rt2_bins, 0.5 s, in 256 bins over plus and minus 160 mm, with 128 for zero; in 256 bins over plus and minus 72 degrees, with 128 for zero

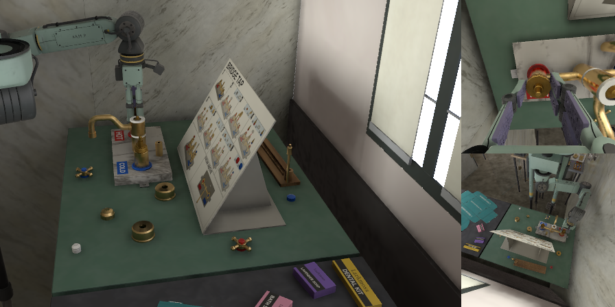R 512 299 855, 0 1 -100, -10 -99 -1, 39. Base. Camera 427 -1116 1456, 22 86 -46, 97 -24 2

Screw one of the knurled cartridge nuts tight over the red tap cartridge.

0 128 128 128 128 128 128 141 128 128 128
